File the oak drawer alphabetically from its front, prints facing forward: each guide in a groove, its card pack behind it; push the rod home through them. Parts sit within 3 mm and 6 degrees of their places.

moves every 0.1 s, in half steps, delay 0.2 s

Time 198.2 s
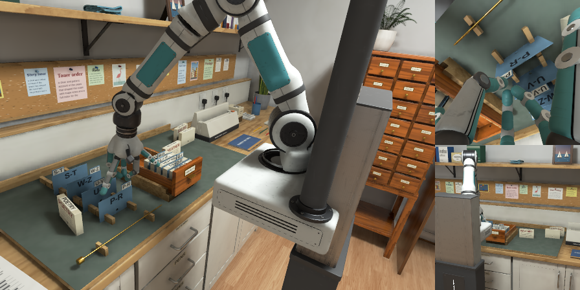C523 R436616445491599505415490551008t500488645i610464632m508511645r493509645l388464630e511479431

hold
Rr499502501
R502506501t500503500i502499498m498498500r502497500
R502520501t500505500m498497500r503496500
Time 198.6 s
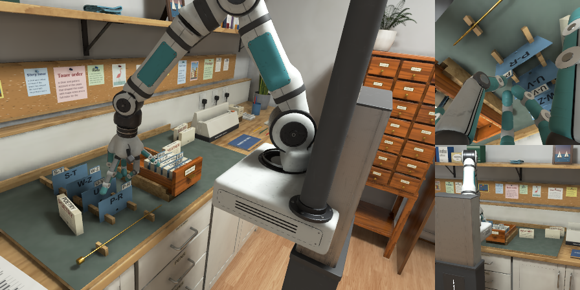C523 R436616445491599505415490551013t500485646i611464631m509512646r491512647l388464629e511479432

R501530502t500505500m498496500r503496500
R501532502t500505500m497496500r504495500
R502524501t500505500m497496500r504494501
Rt500505500m496496500r505494501
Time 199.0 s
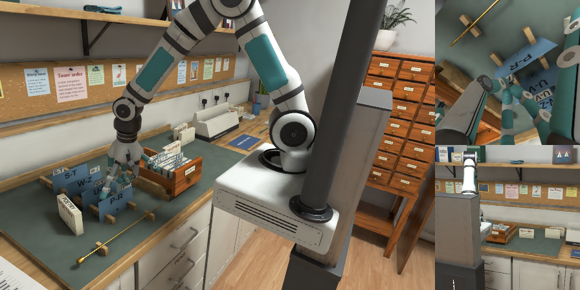C523 R436621445491599505415490551006t500490647i612463630m508509647r493509647l387464629e508481432

Rt500500499m495495502r503497500
Rt500511492i499500500m492491492r510488490l502500502
Rt500523483i497501503m486482482r516480481l505501504
Rt500530475i494502505m481477473r520475474l506502505
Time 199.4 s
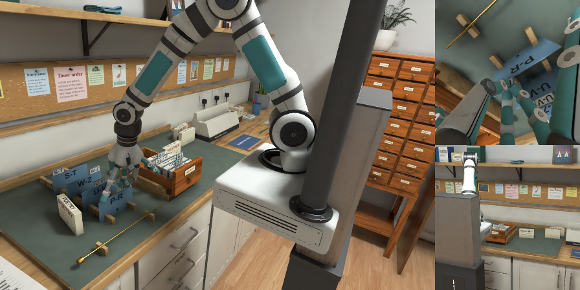C523 R436623445491599505415490551002t500492647i612463630m507507651r494507651l387464629e506482432

R502486499t500528477i494502505m482478476r519475476l506502505
R504466499t500527478i494502505r519473477l506502505
R504438501i494502505l506502505
R502412501t500526479l506502504
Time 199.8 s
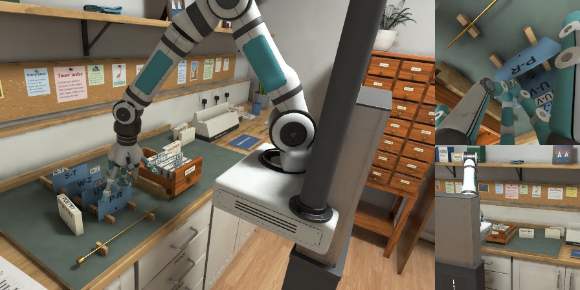C523 R436622445491599505415489551000t500495645i605466636m506506647r495506648l394465634e507482432

R507400515r519473476l506502504
R514406540499500502500l506502504
R521424569497500503500r519472475l507502504
R528448592495500506500l507502504
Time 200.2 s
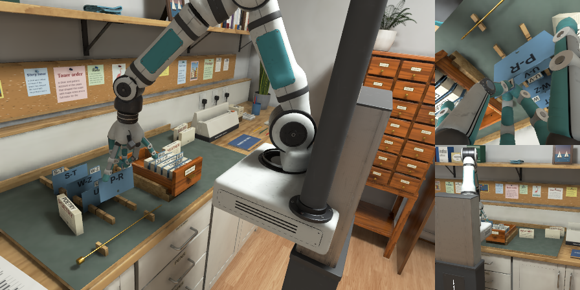C523 R437603447490599505415489551000t500495645i600467640m506506647r496506649l401468640e518475431

R531466603496502507500
R532476605496502507500l505502502
R532478605496500507500
R532480607498500507500
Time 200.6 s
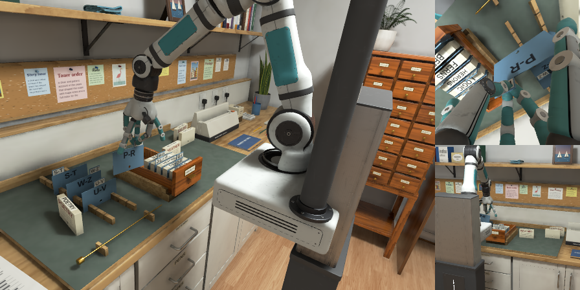C523 R442593467485599502416487552000t500495645i600467640m506506647r496506649l408470644e528472435

R532482607498500507500
R532484607496500507500
R532502599495500506500
R528532586497500505500
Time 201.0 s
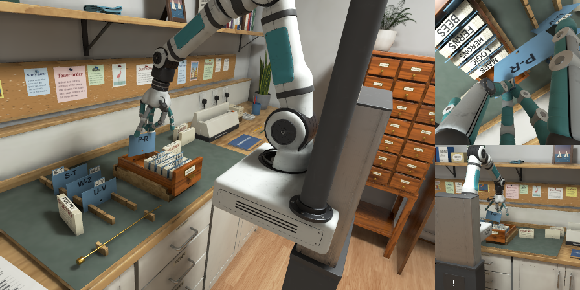C523 R448589491480598498416484552000t500495645i600467640m506506647r496506649l411471645e531472441

R518550561499500504500
R511548530t501525480m481478478r520472474
R504532507
R502514499
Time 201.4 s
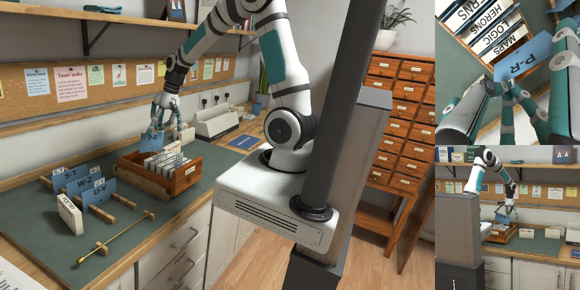C523 R453596507476597495417482553000t500495645i600467640m506506647r496506649l411471645e528475452

hold
hold
R517504489513504502500
R529512479522506504500
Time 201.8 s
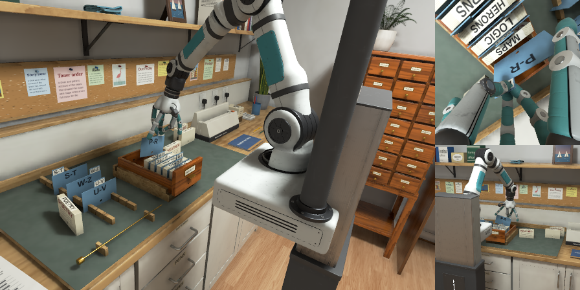C523 R453599507476597496417482553000t500495645i600467640m506506647r496506649l411471645e526477454

R524516482516506504500
R511520497
R504518507t501525480r520471473
R503512510
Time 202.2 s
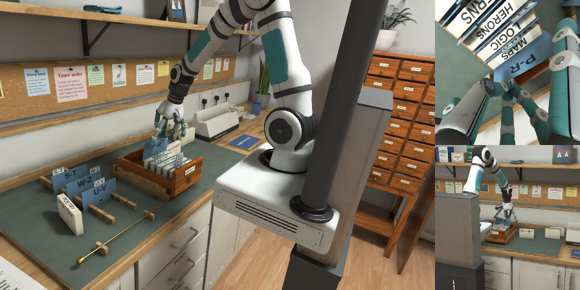C523 R457602505474596508419474553000t500495645i600467640m506506647r496506649l411471645e530474449

R500508506
R496508501501500498500
R496510495507500496500
R499510490511500495500
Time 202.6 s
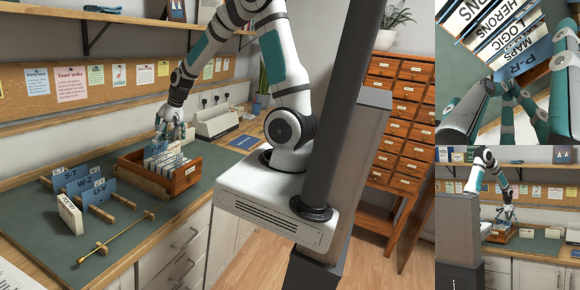C523 R457606506475596507419475553000t500495645i600467640m506506647r496506649l411471645e528475451

R502504491
R503500495t501525480r520471472
R504498499502500499500t501525480
Rt501525481m481479479
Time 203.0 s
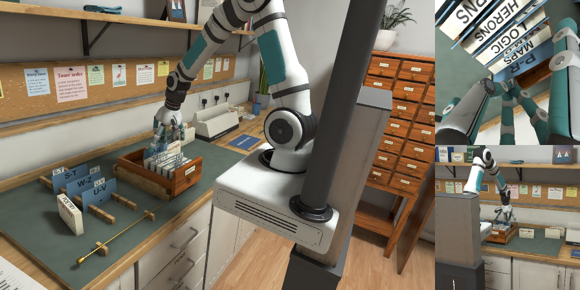C523 R456607505478597512419475552000t500495645i600467640m506506647r496506649l411471645e526476450

Rt501525481
R502500499t501519486m485483485r516477481
R498512494505500496500t500507496m495494496r506491495
R495526491510500493500t500499500m500500499r500500499
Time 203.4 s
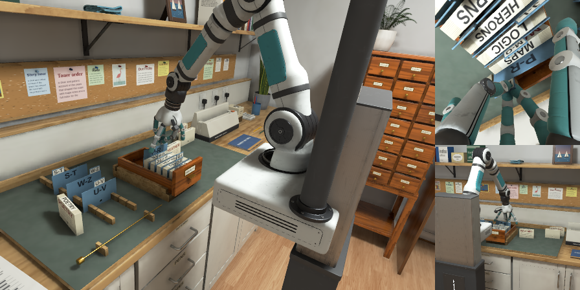C523 R456607505478597513418474552000t500495645i600467640m506506647r496506649l411471645e526476450

R497530490509500495500m500500499r499501498
R500526494t500499499m500500499
R501514498502500499500m500500499r500500498
R502504499t500497500i501500499m501502500r499502499l498499499
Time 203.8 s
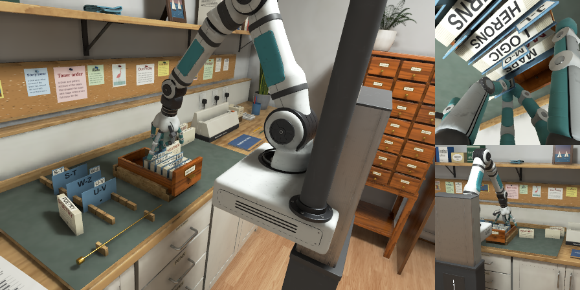C523 R455613503481596518417474550003t500493646i600467640m508508648r494508649l411471645e523477450

Rt500493500i505499496m502504499r497505499l491497496
R504496501t500491501i508498494m501503499r497504499l487496493
R504494501t500495501i509497492l487496492
R502488499i508497493r499501500l488496491
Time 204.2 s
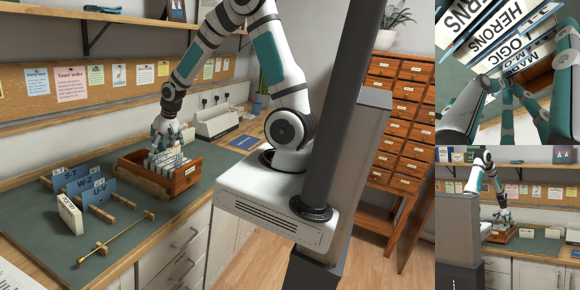C523 R455614503482596519417474550010t500488645i602467638m509510647r492511647l406469643e521478451

R502470499l489496492
R499452496500502500500t500498500m501502500r499502499
R486444475494514502500t500495500m503505500r497504500l495498496
R471448450490528503500t500491500i504499496m505508500r495507500l498499498
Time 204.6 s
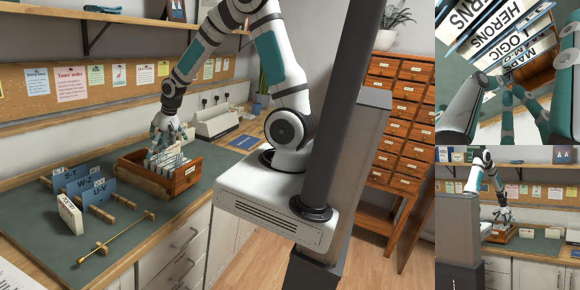C523 R455610503482596519418474551014t500485646i609465633m509512647r491513647l391465632e523477449

R455474428487542504500
R444502412483552505500
R440518405480554504500r498502500l498500498
R438520406482556503500
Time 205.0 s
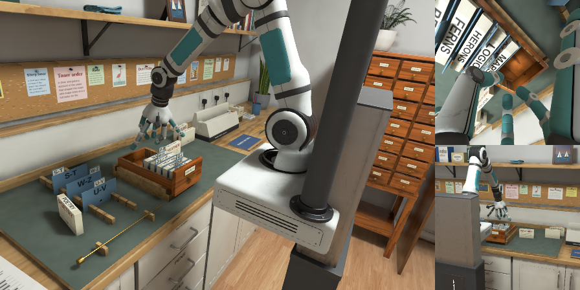C523 R447602490484597516433477571030t500476646i609464632m514519646r487519647l389464631e526474443

R442522405482558503500l497499497
R442520405482558503500
R442520405482558503500
R441520407484558501500
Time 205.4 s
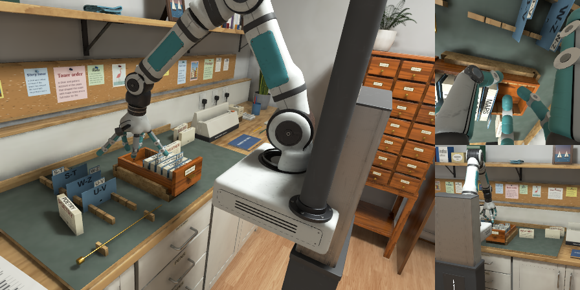C523 R432607466488599508475489596033t500475646i609464632m514520647r485520647l389464631e514479438

R441520407484558501500
R441520407485558500500
R443520407485558498500
R443522407484558496500
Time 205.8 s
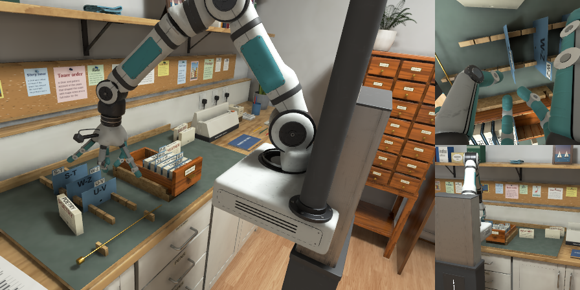C523 R420612448490599503514499599033t500475646i609464632m514520647r485520647l389464631e505483434

R443524408486558496500
R449526415488552495500
R465526439491538497500
R479524465494522500500
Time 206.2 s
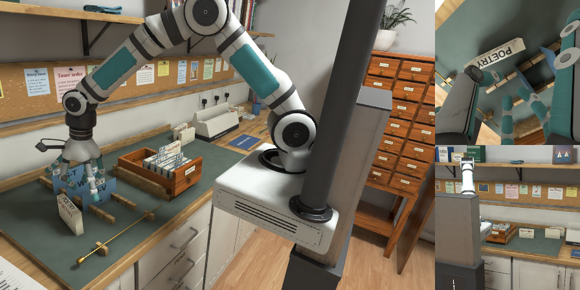C523 R407617427494600497555506583033t500475646i609464632m514520647r485520647l389464631e494492428

R492514486496510501500
hold
hold
hold
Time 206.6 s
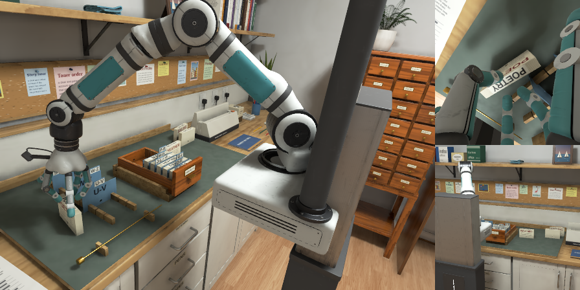C523 R403622420494600494567508574033t500475646i609464632m514520647r485520647l389464631e488498424

R502512501
R502528501t500501500m499499500r501499500l498500498
R502532501t500504500m497496500r503496500
R502528501t500508500m495493500r505493500
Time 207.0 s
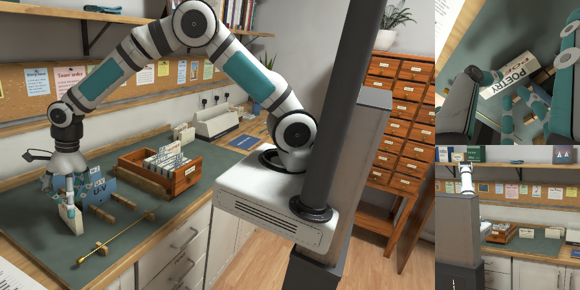C523 R403625420494600494567509574033t500476646i609464632m514520647r485520647l389464631e487500425

R504516501t500510500m494492500r506492500l498499498
Rt500507497i502499498m496494497r504494497l499499498
Rt500516490i500500499m491487491r509487491l501500501
Rt500526480i497501502m486480483r514480483l504501503
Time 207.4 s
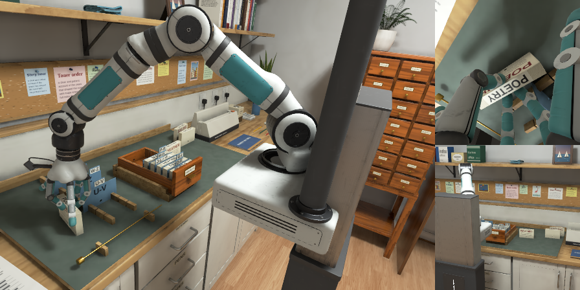C523 R403629420494600494567509574020t500482647i609464632m510515648r490515648l390464632e486502425

Rt500527480i495502504m487480484r513480484l505502504
Ri496501503l506502505
Ri498501502m490479485r510479485l506502505
R502492499i499500501l506502504
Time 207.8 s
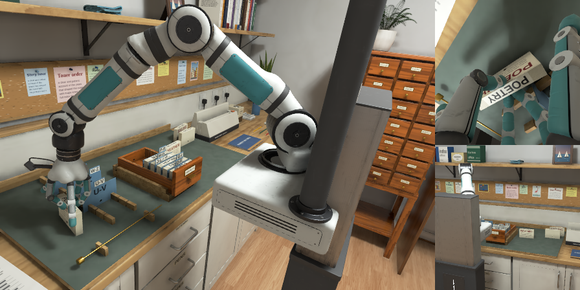C523 R403630420494600494567509574015t500484645i602467638m507514645r493514645l395466636e486502425

R502474499m491478485l503501502
R502450501
R502420501r509478485l504501502
R506400505500498500500
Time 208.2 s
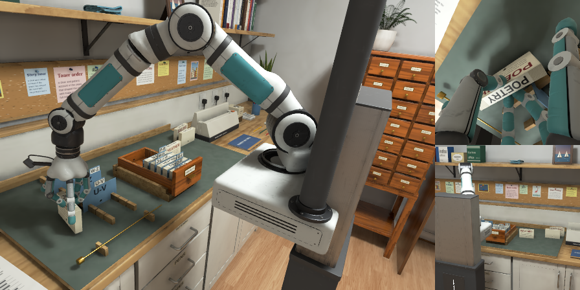C523 R403626420494600494567509574015t500484645i600467640m507514645r493514645l400468640e486500425

R517406528500482500500
R530424558499466498500m492478485r508478485l504502502
R539446582497452497500m492477485l504502502
R545462595497442497500
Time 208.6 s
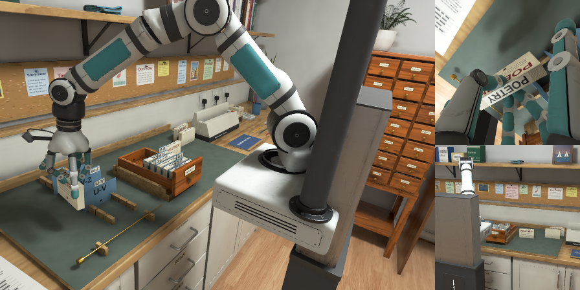C523 R405607424494600493559509580015t500484645i600467640m507514645r492513645l405469642e494492426

R549470600497436497500m493477485l504501502
R551470600495436497500
R550468598493438498500
R548468598494438500500t500526481m493477485r507477485
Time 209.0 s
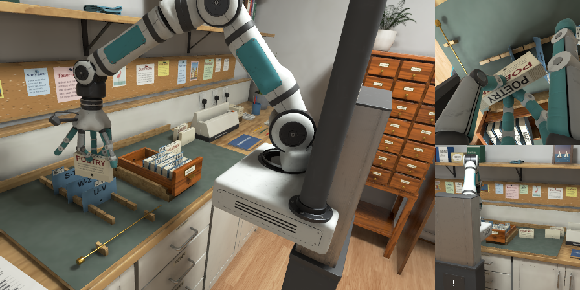C523 R415599445500599489520510597015t500484645i600467640m507513645r492513645l409471644e501486434

R549468600494436500500
R549468600492436500500
R549468600492438500500
R551470600490440501500t500527480m494477485r506477485
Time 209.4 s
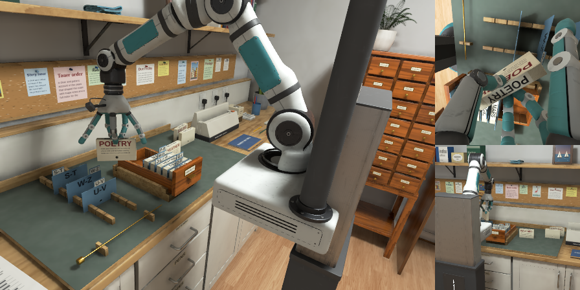C523 R425592467507599485473516595015t500484645i600467640m507513645r492513645l410471645e506484443

R550470598489440503500
R548472598489440503500
R547488593490444501500
R540512578490452501500t500526481m495477486r505477486
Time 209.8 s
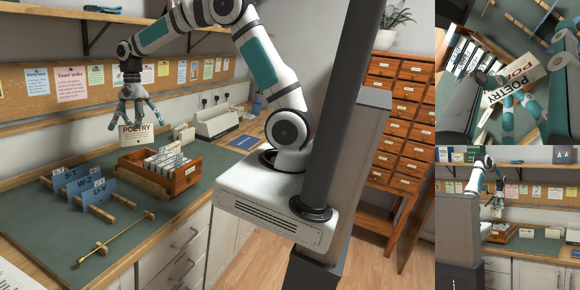C523 R436586488512597481434522571015t500484645i600467640m507513645r492513645l410471645e509485451

R524552545494472502500
R508582514
R502578499t500527480m496477486r504477486
R501554498
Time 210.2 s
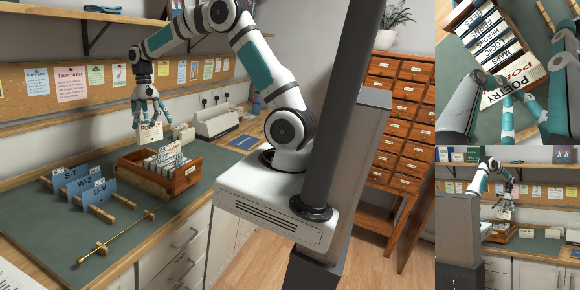C523 R442593502517596479416525548015t500483645i600467640m507513645r492513645l410471645e508489460

R502524499
hold
Rm497476486
hold
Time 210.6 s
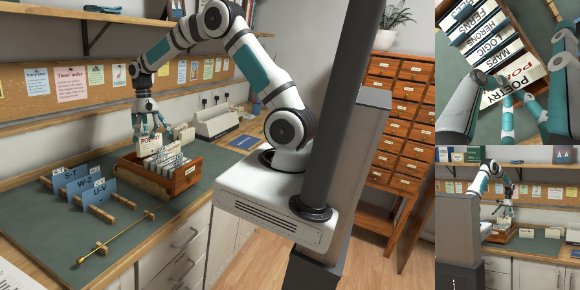C523 R442603502517596480416525549015t500484645i600467640m508513645r492513645l410471645e505494462

R504500499
R507506496498498501500m498477486r503477486
R510512493498496499500
R509516495
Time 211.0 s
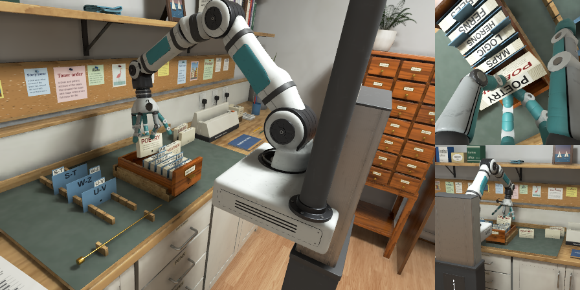C523 R442604502517596480416525549015t500483645i600467640m508513645r492513645l410471645e505493462

R504514499r502477487
R502514499
R502514499
R505512503m499477487r501477487
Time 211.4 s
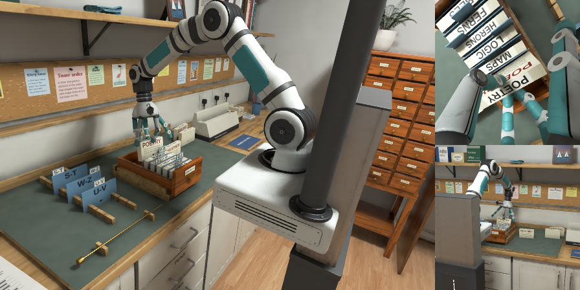C523 R443607501518596479416526547015t500483645i600467640m508513645r492513645l410471645e504494463

R507510508
R506512505502500499500
R502516499503500497500
R498526492509500495500
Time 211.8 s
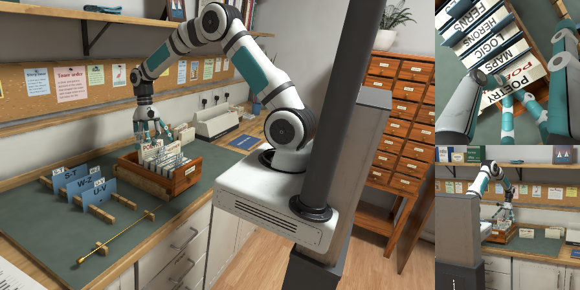C523 R444610502518596479416526547015t500483645i600467640m508513645r492513645l410471645e503496464

R495536489513500494500m500476487
R497536490509500495500
R499530496
R502518499m501477487r500477487
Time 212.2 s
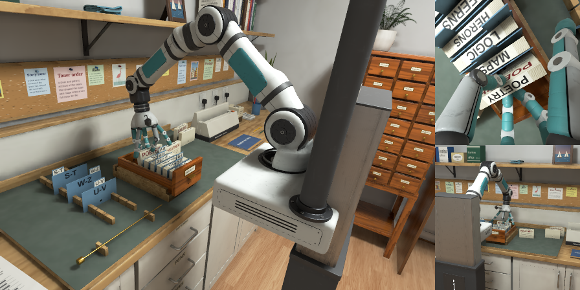C523 R443618500522597486417526549015t500483645i600467640m508512645r492513645l410471645e499499463

R502504499500500500500
hold
hold
R502498501t500522485m498483490r503484491
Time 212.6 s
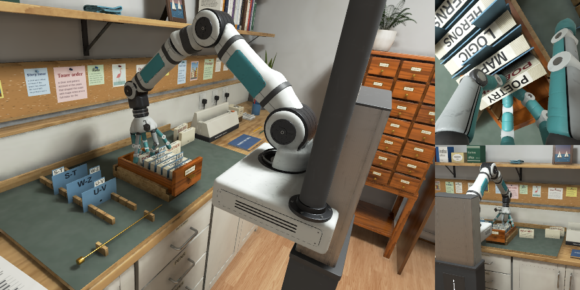C523 R443621500522597486417526549015t500483645i600467640m508512645r492512645l410471645e498500463

R502500501t500508496m500494498r500494498
R502500501t500499500m501500500r499500500
Rm501500500r499500500
Rm501501500r499501500
R502498499t500500499m501501500r499501500
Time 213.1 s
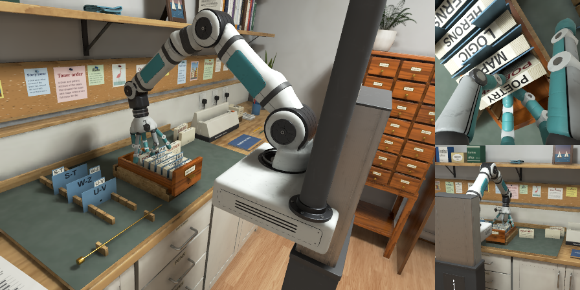C523 R443621500522597486417526549017t500481646i600467640m508513645r492513645l410471645e498500463

R502486499t500499499m502502500r498502500
R502474499t500498500m502502500r497502500
R502466499t500499500r498501500
R494466495502500501500i504499497m502502500r498502500l493498497
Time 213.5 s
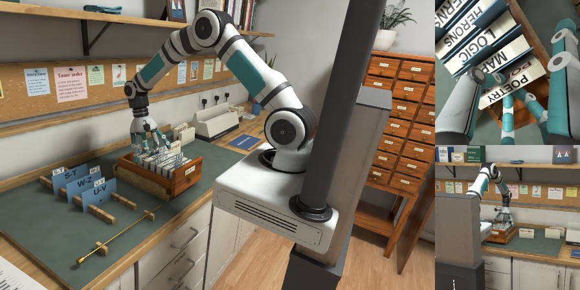C523 R443620500522596486417526549021t500480645i600467640m509515645r491515645l410471645e498500463

R464476477507498502500t500499501i508497494m502502501r498502501l487496492
R433488457512498505500t500498501m503502501r498502501l487496492
R414498444515498508500i505498496m502502501r498502501l489496492
R407500440516498510500i504499497l489496491
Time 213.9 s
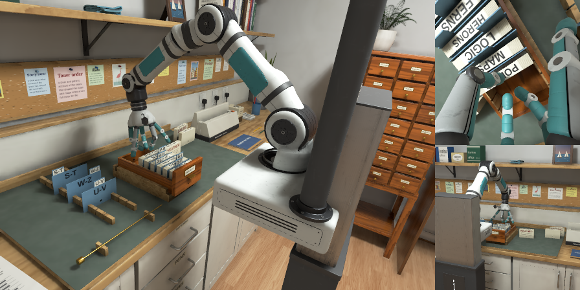C523 R439614498521597489416524549025t500479646i601467639m511517645r488517645l404469642e499497460

R405502441516500510500i504499497l491497493
R405502441516500510500t500501500i507498494m500499500r501499500l493498494
R407504440516500510500t500504500m498497500r503497500
R405502441516500510500
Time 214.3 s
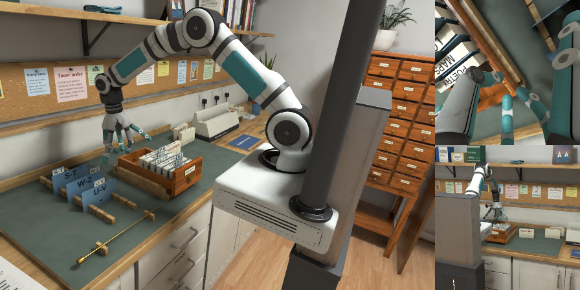C523 R419614486516599500415513551030t500477646i607465635m513519646r486519646l391464632e491501452

R405502441516498510500t500504500m497497500r503496500
R407502440516498510500t500504500i501500499m497496500r502496500
R410502443516500510500t500504500r502496500
R416502448515502508500t500503499m498497499r502497499l501500501
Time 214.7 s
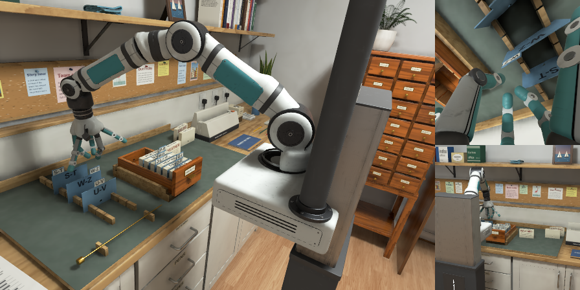C523 R397615473509599512414502551022t500481646i612463630m511516646r489516646l387463629e482511443

R434502459511500507500t500510494i499501501m495492495r506492495l505502504
R456500471508500506500t500501500i502500498m500499500r501500500l501500500
R481498487t500504498i501500499m498496498r503497498l502501502
R497498497t500507496i498500501m495494496r504494496l504501503
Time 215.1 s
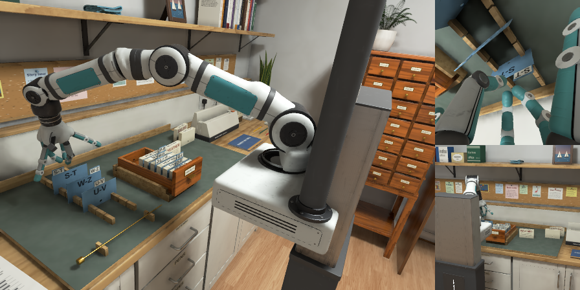C523 R378616461504597523414492551011t500487645i611464631m508511645r492511645l388464630e473526435

Rt500497502i503499497m501502502r498502502l498499498
Rt500497502m500502501r499501501l498499498
R504500501t500493504m501504503r499504503l495499496
R504512501t500501502m499499501r502499501
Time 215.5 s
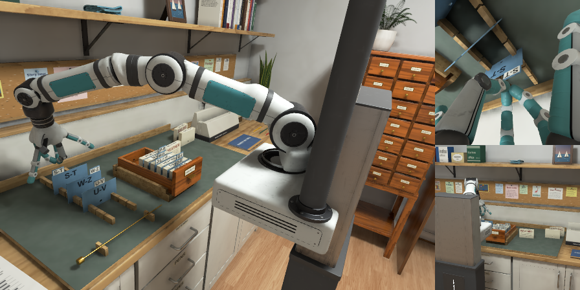C523 R375616460503597524415490551002t500492642i607465635m507507644r493507643l392465633e472529434

R505526503m498498501l499500499
R503532503t500504501m497497501r503497501
R502530501t500505500m497496500r503496500
R504516499t500505500i503499497m496495501r504495501
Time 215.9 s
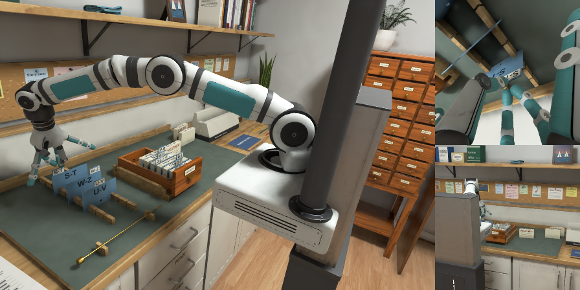C523 R375619460503597524415490551008t500488647i610465632m508510647r493509646l387464629e472530434

R504502499t500505500m495494501r505494501
R504498501t500510493i502499498m492491493r508491493l501500502
Rt500521483i499500501m486482482r514482482l503501503
Rt500529474i496501504m481477473r518477473l506502505
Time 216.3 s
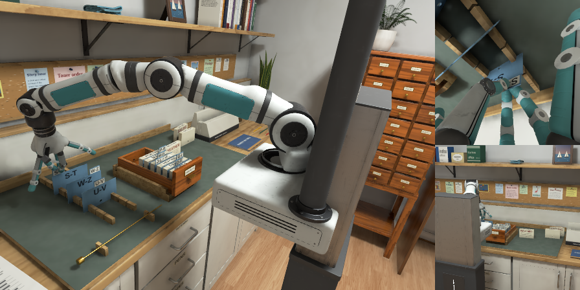C523 R375623460503597524415489551002t500492648i610465632m507507650r494507650l387464629e471532434

R502492501t500527477i494502505m482478477r517478477l506502505
R504472501t500527479i493502505m482477478r518477478l506502505
R504446501t500526479i494502504l506502505
R509416502i494502504l506502504
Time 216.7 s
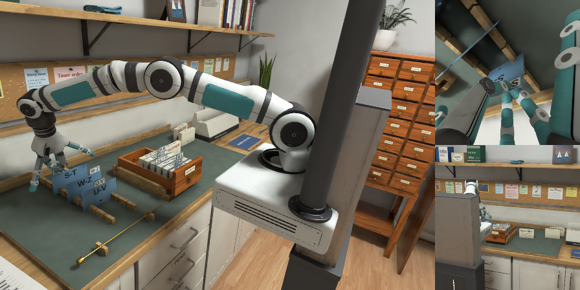C523 R375624460503597524415490551000t500495644i606466635m506506647r495507647l392465633e471532434

R517400507i493502504l506502504
R542414521504500499500i493502504l507502504
R564442533506500500500i494502503l507502504
R584462544506500500500i495502503l507502504
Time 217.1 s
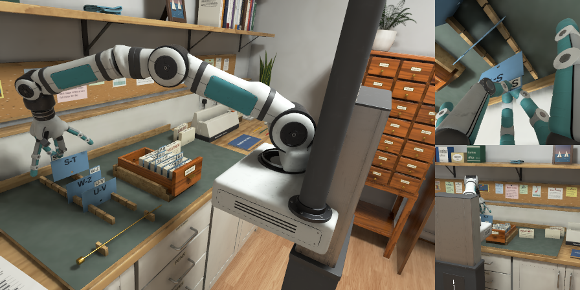C523 R377608460502597524415489551000t500496644i599468640m506507647r495507647l399468639e474522434

R597474550508502498500i495502502m482476477l506502503
R606480554508502498500i496501502l505502503
R608484555508500500500
R608484555510500499500
